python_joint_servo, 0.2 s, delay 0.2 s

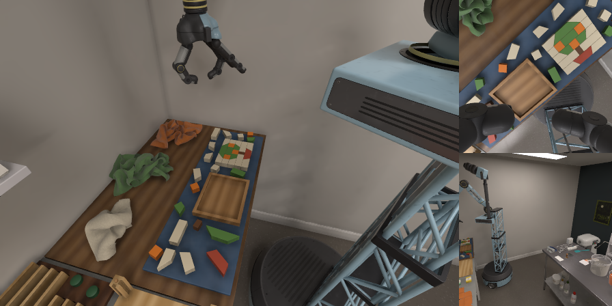R joints -36 31 -11 120 4 32 123, 552 237 429, -1 -7 -100, -17 -98 7, 34, tips 0 -32 159, 30 125 157, 0 25 160, -30 125 157. Torso joints 874. Camera 16 605 687, 56 -51 -65, -66 -75 3
arm.servo_j([-0.633, 0.536, -0.188, 2.090, 0.077, 0.564, 2.148])
arm.gripper.move(0.034)
arm.move_thumb(0.000, -0.032, 0.159)
arm.move_index(0.030, 0.125, 0.157)
arm.move_middle(0.000, 0.025, 0.160)
arm.move_ring(-0.030, 0.125, 0.157)
torso.move(0.874)

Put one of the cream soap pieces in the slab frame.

arm.servo_j([-0.729, 0.585, -0.253, 2.005, 0.167, 0.623, 2.426])
arm.gripper.move(0.031)
arm.move_thumb(0.000, -0.028, 0.158)
arm.move_index(0.030, 0.124, 0.158)
arm.move_middle(0.000, 0.026, 0.161)
arm.move_ring(-0.030, 0.124, 0.158)
torso.move(0.876)
